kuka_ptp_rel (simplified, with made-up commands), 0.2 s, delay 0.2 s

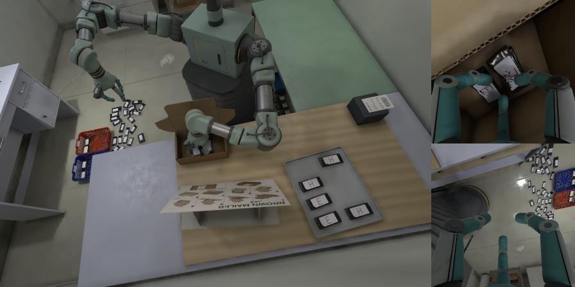R joints 127 53 -117 102 -103 109 -77, 465 -315 1058, 0 0 -100, -6 -100 0, 50, tips 0 -33 147, 28 16 147, -29 16 147. L joints 78 35 -79 117 -137 110 -8, 452 112 884, 9 -11 -99, 62 -77 14, 42, tips 0 29 133, 25 -15 132, -25 -14 133. Torso joints 325. Base. Camera 698 496 1785, -30 -32 -90, -52 84 -13

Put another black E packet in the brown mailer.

R: PTP_REL {A1 0.19, A2 -0.11, A3 0.02, A4 -0.06, A5 0.06, A6 0.20, A7 -0.06}
R: GRIP(50.2)
L: PTP_REL {A1 1.87, A2 9.19, A3 3.65, A4 7.22, A5 4.01, A6 2.97, A7 -2.66}
L: GRIP(41.8)
SET_torso({t1 -1.5})
